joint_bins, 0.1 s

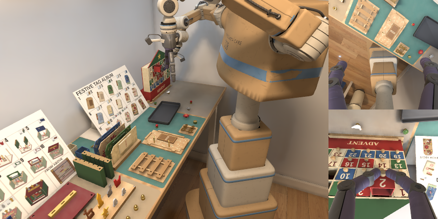R joints 58 92 -73 132 -67 -38 69, 309 -515 216, 42 -27 -87, 56 83 1, 7, tips 0 -12 146, 0 12 147. L joints 124 -13 -101 76 -79 36 -91, 347 -11 380, 0 0 -100, 0 -100 0, 126, tips 0 75 146, 0 -74 147. Torso joints 624. Base. Camera 473 807 679, -10 -86 -49, -99 14 -5

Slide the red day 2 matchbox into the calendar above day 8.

128 128 129 126 128 129 126 0 128 128 128 128 128 128 128 128 128 128 128 128 128 255 128 128 128 128 128 128 128 128 128 128
